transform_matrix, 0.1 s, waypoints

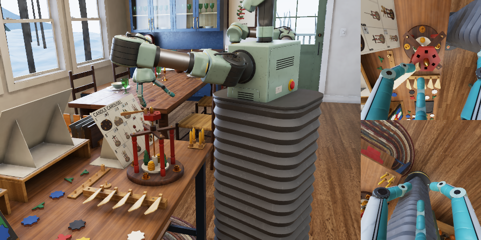R 389 -351 356, 0 0 -100, -90 -43 0, 44, tips 0 -30 146, 26 15 147, -26 15 147. L 401 299 335, -1 -4 -100, -60 -80 4, 90, tips 0 114 125, 19 -11 147, -20 -11 147. Base. Camera -618 1187 672, 65 -70 -30, -74 -67 -3
right matrix: 0.429 -0.903 -0.003 0.389 -0.903 -0.429 0.001 -0.351 -0.002 0.002 -1.000 0.356; gripper: 0.044; thumb: 0.000 -0.030 0.146; index: 0.026 0.015 0.147; middle: -0.026 0.015 0.147
left matrix: 0.800 -0.600 -0.010 0.401 -0.600 -0.799 -0.043 0.299 0.018 0.040 -0.999 0.335; gripper: 0.090; thumb: 0.000 0.114 0.125; index: 0.019 -0.011 0.147; middle: -0.020 -0.011 0.147
base: 0.000 0.000 0.000

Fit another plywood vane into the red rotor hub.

right matrix: 0.429 -0.903 -0.002 0.388 -0.903 -0.429 -0.001 -0.350 0.000 0.002 -1.000 0.356; index: 0.027 0.015 0.147
left matrix: 0.870 -0.493 -0.003 0.399 -0.493 -0.869 -0.043 0.338 0.018 0.039 -0.999 0.360; gripper: 0.092; thumb: 0.000 0.117 0.123; index: 0.019 -0.010 0.148; middle: -0.019 -0.010 0.148
